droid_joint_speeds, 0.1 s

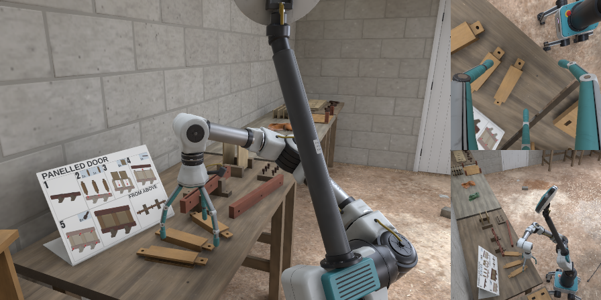R joints 148 -3 -79 73 -63 106 127, 497 186 951, 0 0 -100, -71 70 0, 162, tips 0 -87 200, 75 44 200, -75 44 200. Torso joints 54. Base. Camera -296 533 1439, 84 -47 -28, -49 -87 0

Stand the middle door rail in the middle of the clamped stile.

[-0.10, -0.19, -0.22, -0.33, -0.11, -0.15, -0.25, 0.17, 0.000, 0.049, 0.004, -0.045, -0.025, 0.004, 0.045, -0.026, 0.004, -0.001, 0.000, 0.000, 0.00]
